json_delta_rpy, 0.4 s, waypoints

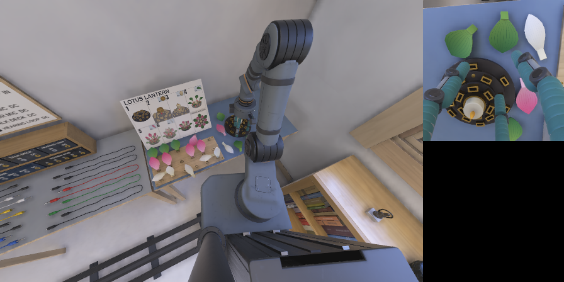R 441 -29 89, -8 -4 -100, -84 54 5, 70. Base. Head -4 61. Camera 5 164 760, 48 -3 -87, -7 -100 0

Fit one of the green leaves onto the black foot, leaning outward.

{"arm": {"position": {"x": -47.5, "y": 6.3, "z": -48.7}, "rotation": {"roll": 1.2, "pitch": 3.5, "yaw": 15.9}}, "head": {"pan": -0.1, "tilt": -0.1}}
